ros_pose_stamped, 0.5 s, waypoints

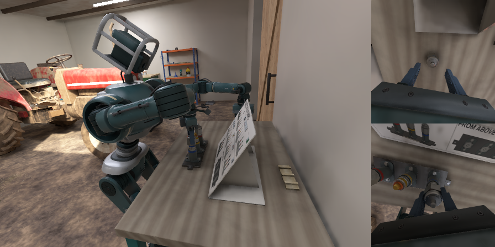R 299 -1 121, 0 1 -100, 43 -90 -1, 38. L 536 278 91, 0 0 -100, -98 18 0, 62. Base. Camera 510 -735 495, -28 89 -35, 96 27 -9
right_pose: {position: {x: 0.2994, y: -0.0015, z: 0.1213}, orientation: {x: -0.976, y: -0.219, z: 0.000, w: 0.003}}
right_gripper: {position: 0.0377}
left_pose: {position: {x: 0.5360, y: 0.2785, z: 0.0909}, orientation: {x: -0.641, y: 0.768, z: 0.000, w: 0.002}}
left_gripper: {position: 0.0617}
base: {forward: 0.0000, left: 0.0000, turn_left: 0.000}

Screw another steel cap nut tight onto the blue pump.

right_pose: {position: {x: 0.2988, y: -0.0015, z: 0.1080}, orientation: {x: -0.976, y: -0.219, z: -0.001, w: 0.003}}
right_gripper: {position: 0.0328}
left_pose: {position: {x: 0.5359, y: 0.2784, z: 0.0909}, orientation: {x: -0.641, y: 0.768, z: 0.000, w: 0.002}}
left_gripper: {position: 0.0622}
base: {forward: -0.0003, left: 0.0000, turn_left: 0.000}
